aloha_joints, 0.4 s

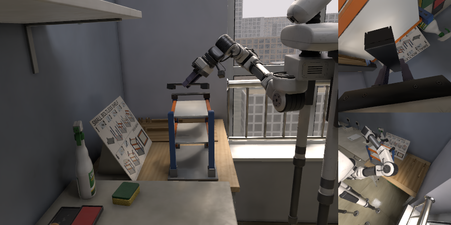R joints 71 110 -52 133 -92 84 -85, 663 29 354, 72 3 -70, 28 90 33, 28. Torso joints 674. Base. Camera 596 1189 579, 12 -95 -28, -99 -11 -5
[1.237, 1.920, -0.912, 2.314, -1.606, 1.465, -1.476, 0.26, 0.674, 0.000, 0.000, 0.000]

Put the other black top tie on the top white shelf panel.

[0.895, 1.956, -0.968, 2.285, -1.681, 1.621, -1.520, 0.16, 0.674, 0.000, 0.000, 0.000]
